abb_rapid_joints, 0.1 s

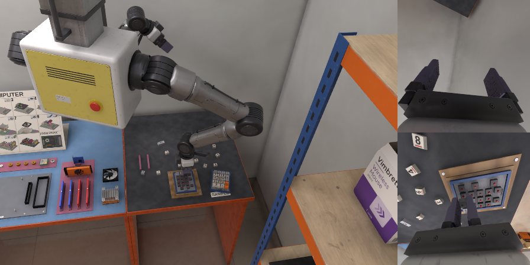R joints 28 61 -105 113 20 -52 -29, 162 -312 59, 0 0 -100, -91 -40 0, 15. L joints 45 -5 -45 115 30 -102 17, 456 -118 517, 42 -53 -74, 78 62 -1, 94. Torso joints 589. Base. Camera -838 -524 1298, 71 12 -70, 23 -97 7
T_ROB_R: MoveAbsJ [28.5,60.6,-105.3,113.2,19.6,-51.5,-28.7], vmax, fine, tool0;
T_ROB_R: g_MoveTo 15.3;
T_ROB_L: MoveAbsJ [45.2,-4.5,-44.9,114.9,30.2,-102.1,17.3], vmax, fine, tool0;
T_ROB_L: g_MoveTo 94.0;
Set_torso [589.0];
Set_base [0.0,0.0,0.0];

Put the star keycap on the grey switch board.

T_ROB_R: MoveAbsJ [28.2,60.1,-105.2,112.3,19.4,-51.1,-28.6], vmax, fine, tool0;
T_ROB_R: g_MoveTo 10.5;
Set_base [0.0,0.2,0.0];
